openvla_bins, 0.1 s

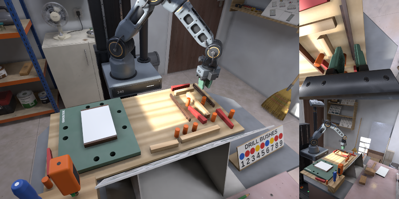R 276 -73 868, -2 78 63, 95 -18 26, 25. Base. Camera 1420, 1 -78 -63

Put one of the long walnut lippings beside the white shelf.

128 128 129 128 128 128 69 128 128 128
